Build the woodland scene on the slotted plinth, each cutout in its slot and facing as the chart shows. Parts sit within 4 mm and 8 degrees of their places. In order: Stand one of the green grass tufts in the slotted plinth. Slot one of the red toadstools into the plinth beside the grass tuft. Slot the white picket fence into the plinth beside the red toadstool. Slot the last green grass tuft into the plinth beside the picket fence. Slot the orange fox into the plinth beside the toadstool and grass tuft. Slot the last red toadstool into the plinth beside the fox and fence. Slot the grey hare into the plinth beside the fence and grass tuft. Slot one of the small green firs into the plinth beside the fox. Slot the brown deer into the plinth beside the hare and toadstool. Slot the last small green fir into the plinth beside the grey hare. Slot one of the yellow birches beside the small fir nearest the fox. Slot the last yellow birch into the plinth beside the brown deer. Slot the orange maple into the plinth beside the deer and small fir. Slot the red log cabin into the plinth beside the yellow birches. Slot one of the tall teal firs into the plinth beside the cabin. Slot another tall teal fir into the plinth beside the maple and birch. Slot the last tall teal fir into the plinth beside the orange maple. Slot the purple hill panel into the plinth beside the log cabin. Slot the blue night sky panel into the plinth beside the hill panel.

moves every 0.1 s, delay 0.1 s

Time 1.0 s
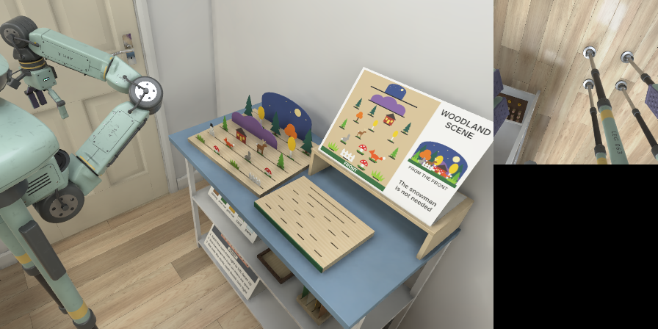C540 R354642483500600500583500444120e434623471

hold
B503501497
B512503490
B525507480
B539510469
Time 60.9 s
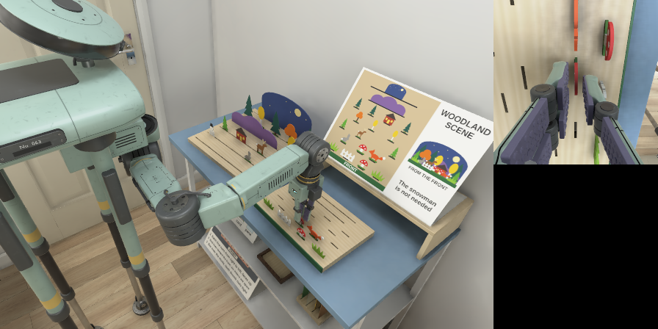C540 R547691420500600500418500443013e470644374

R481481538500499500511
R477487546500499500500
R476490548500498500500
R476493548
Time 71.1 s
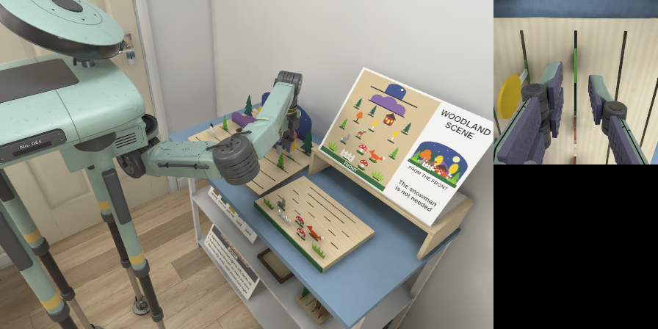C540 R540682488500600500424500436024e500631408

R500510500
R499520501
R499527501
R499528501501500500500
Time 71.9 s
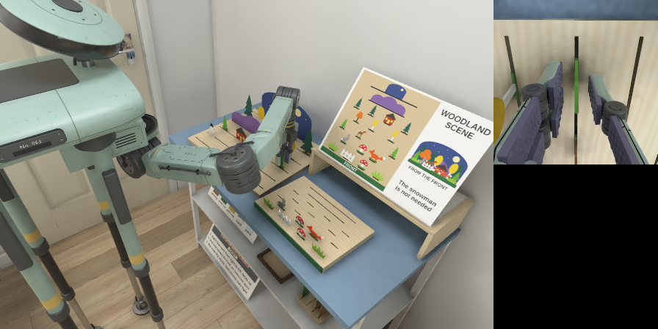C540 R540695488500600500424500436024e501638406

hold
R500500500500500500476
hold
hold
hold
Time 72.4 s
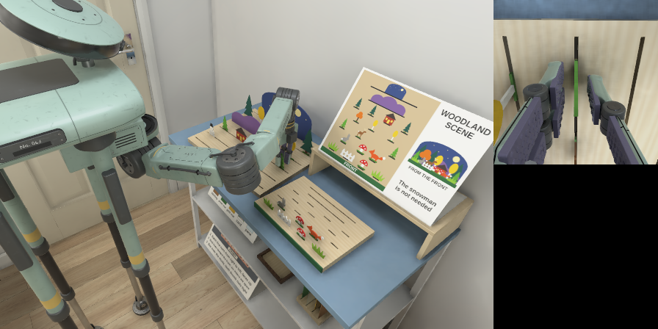C540 R539695488500600501424500436019e501638406

hold
hold
hold
hold
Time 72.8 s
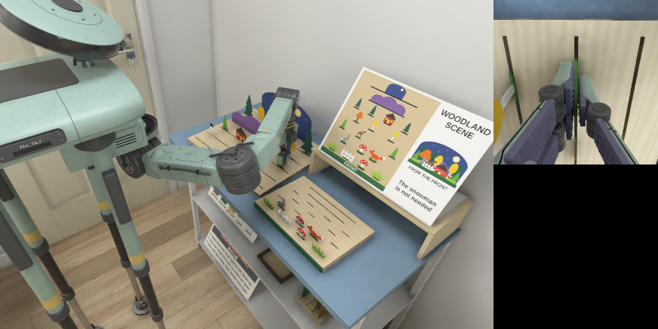C540 R539695488500600501424500436002e501638406

R500495500
R500487500
R500479500
R500476499
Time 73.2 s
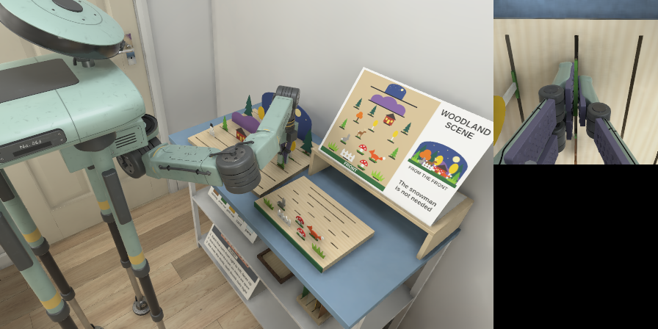C540 R539693489500600501424500436002e501637406

R500480500
R500490500
hold
hold
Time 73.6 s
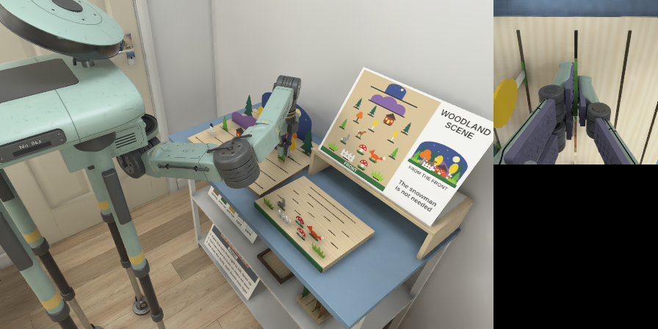C540 R539685488500600501423500436002e500633407

R504498491
R508495480
R513492465500501500500
R516491456
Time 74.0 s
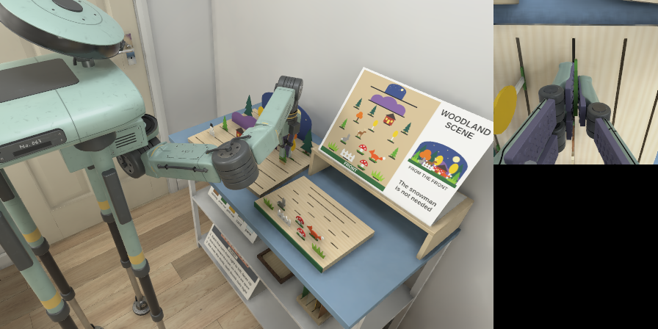C540 R541684485500600500424500436002e499633405

R518491450500502500500
R519492448
R519494447499502500500e482500479
R519497447499502500500e484501482
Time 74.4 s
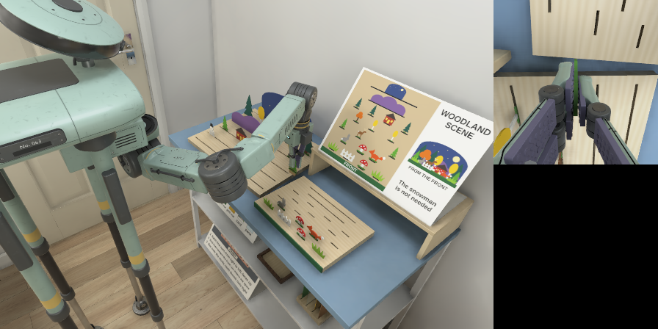C540 R548681464500600501422501437002e491634395

R520498445499502500500e484502483
R520499445500502500500
R519500447499502500500
R520501447499502500500
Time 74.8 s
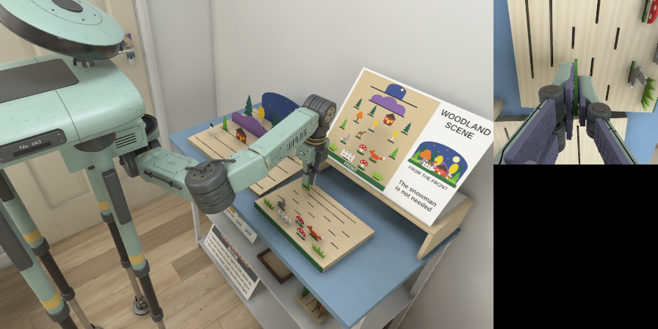C540 R555679442500600501420500439002e485635388

R520502447499502500500
R520504447
R519506448499502499500
R518509449
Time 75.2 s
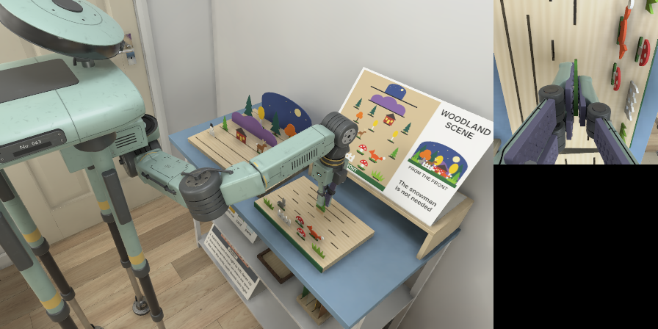C540 R563680420499600501419500441002e482638384

R516512457
R513514467
R508513482
R503512493
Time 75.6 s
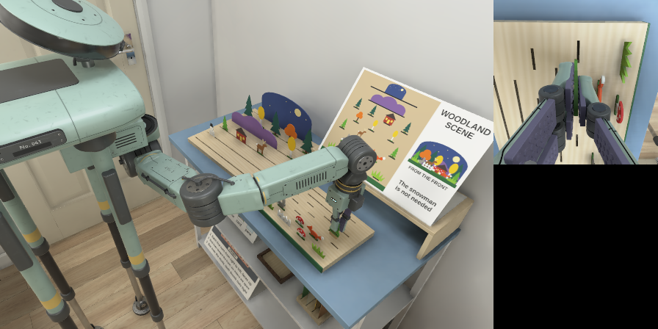C540 R570686400500600500418500443002e482642383

R501508498
hold
hold
hold
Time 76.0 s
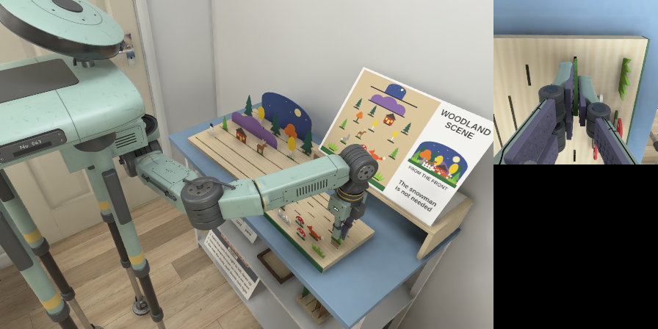C540 R570688399500600500418500443002e482643383

R500503501
R500506502
R500507501
R499505501
R499503500
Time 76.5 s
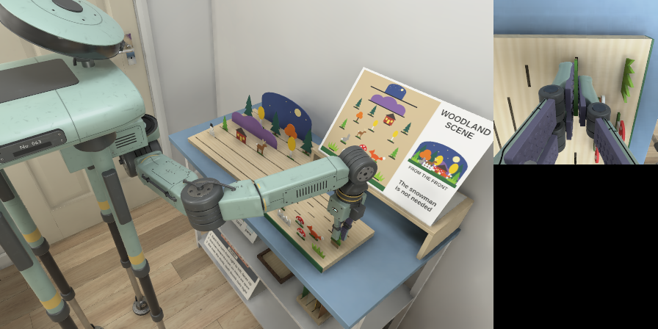C540 R570690399500600500418500443002e482643383

R500502500
hold
hold
R500504500
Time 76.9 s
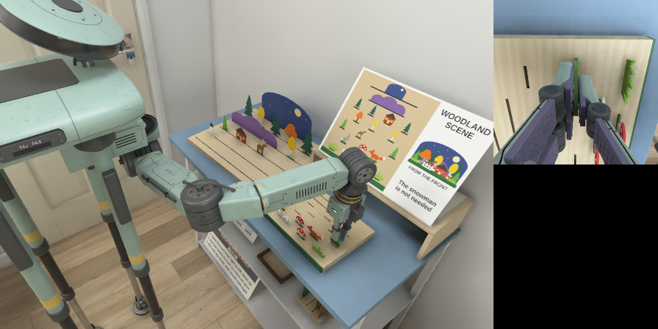C540 R570691399500600500418500443002e482644383

R500507500
R500507500
R500504500501501500510
R500501500501501500507
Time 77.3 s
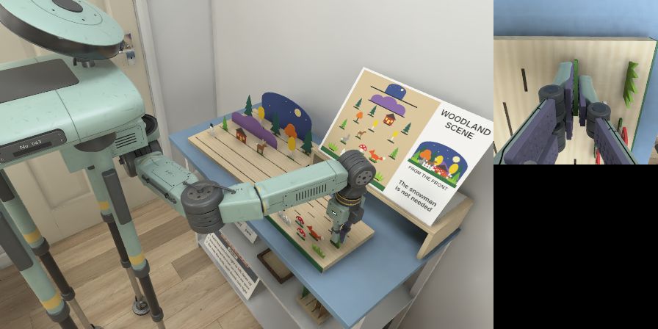C540 R570693399500600500418500443002e482645382

R500500500500500500500
hold
R500498500
R500490500
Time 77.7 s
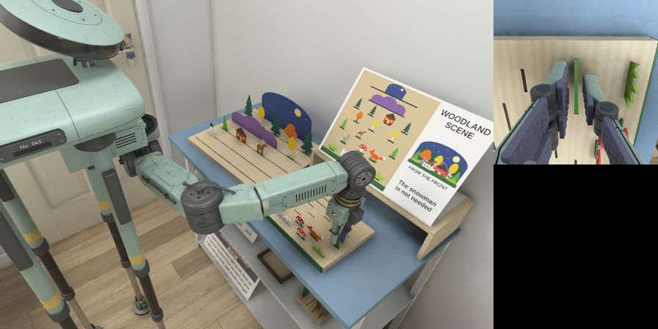C540 R570693399500600500418500443013e482645382

R500480500
R500469501
R499464504
R494465516
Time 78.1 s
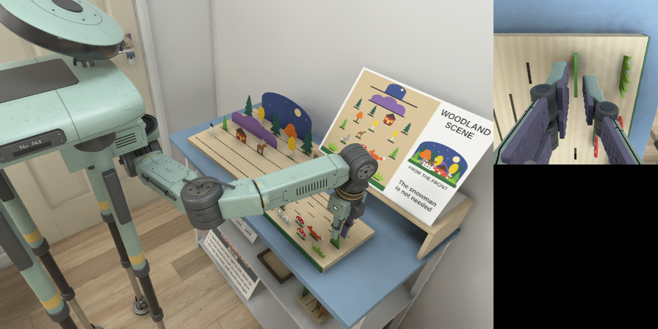C540 R570684400500600500418500443013e483639384

R487472529500500500511
R481476540500499500500
R479480545
R478484548
